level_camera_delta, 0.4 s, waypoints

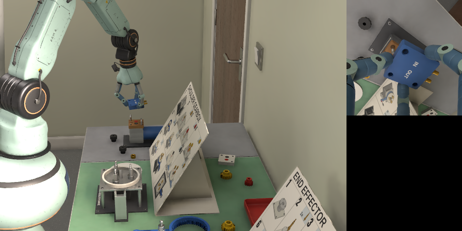R -149 725 1785, 8 99 10, 97 -10 20, 50, tips 0 -25 145, 35 18 147, -32 16 147. Base. Camera 878, 0 40 92, 100 0 0

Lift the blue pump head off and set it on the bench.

R498578564495465501486t500507498i483493495m517495495 B500500500
